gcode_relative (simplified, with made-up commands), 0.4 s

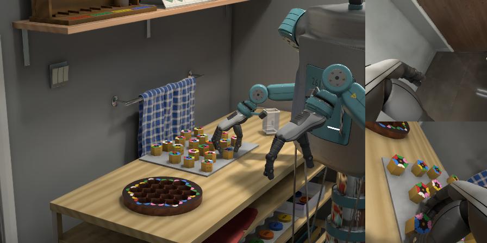R 150 -471 43, 0 0 -100, 92 -39 0, 39, tips 15 20 124, 21 74 125, 4 74 125. L 413 216 258, 0 0 -100, -100 0 0, 96, tips 15 12 123, 21 -106 124, 4 -106 125. Base. Camera 1230 1255 767, -44 -85 -29, -89 46 0

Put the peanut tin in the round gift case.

T1 G91 G1 X-0.2 Y0.1 Z-1.6 A0.0 B0.0 C0.0 S19.8
T1 M100 (thumb) 0.2 4.5 -0.8
T1 M100 (index) 0.0 -2.9 0.0
T1 M100 (middle) 0.0 -1.0 0.2
